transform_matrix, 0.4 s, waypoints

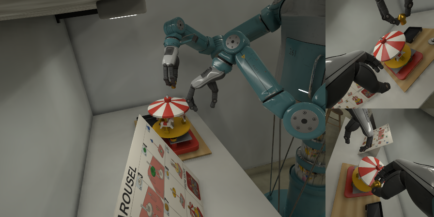R 543 -162 1041, 0 0 -100, 49 87 0, 19, tips 15 29 124, 24 63 126, 6 63 125. L 464 6 999, -1 0 -100, -100 6 1, 44, tips 15 -17 125, 24 -77 126, 6 -77 125. Base. Camera 624 678 1338, -3 -90 -44, -99 9 -13
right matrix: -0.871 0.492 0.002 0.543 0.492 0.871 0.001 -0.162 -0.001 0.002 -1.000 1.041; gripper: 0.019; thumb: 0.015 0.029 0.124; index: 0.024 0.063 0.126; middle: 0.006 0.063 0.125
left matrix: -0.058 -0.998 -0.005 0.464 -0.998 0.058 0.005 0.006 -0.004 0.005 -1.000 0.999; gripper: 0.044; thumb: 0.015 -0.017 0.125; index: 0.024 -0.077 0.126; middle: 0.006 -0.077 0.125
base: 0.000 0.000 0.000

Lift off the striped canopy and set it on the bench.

right matrix: -0.694 0.720 -0.005 0.517 0.720 0.694 0.003 -0.205 0.006 -0.002 -1.000 0.994; gripper: 0.003; thumb: 0.015 0.040 0.121; index: 0.023 0.057 0.123; middle: 0.006 0.057 0.122
left matrix: -0.164 -0.986 0.001 0.533 -0.986 0.164 0.002 -0.026 -0.002 0.000 -1.000 1.045; gripper: 0.037; thumb: 0.015 -0.021 0.125; index: 0.024 -0.072 0.126; middle: 0.006 -0.073 0.125
